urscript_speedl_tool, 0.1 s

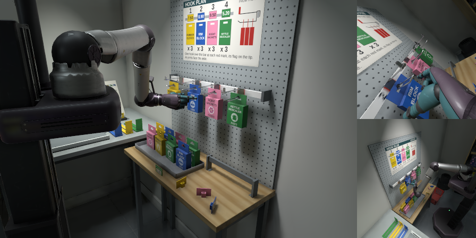R 50 260 1162, 84 3 54, 54 0 -84, 66, tips 15 -10 124, 15 99 126, 7 43 74, -10 40 66, -22 39 60. Base. Camera 606, 0 31 95, 100 0 0

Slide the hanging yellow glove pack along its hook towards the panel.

speedl(in_tool([-0.008, -0.125, -0.132, 0.00, 0.00, 0.00]), a=5)
rq_move(77)
set_thumb([0.000, 0.000, 0.000])
set_index([0.000, 0.000, 0.000])
set_middle([0.000, 0.000, 0.000])
set_ring([0.000, 0.000, 0.000])
set_little([0.000, 0.000, 0.000])
set_base([0.000, 0.000, 0.00])
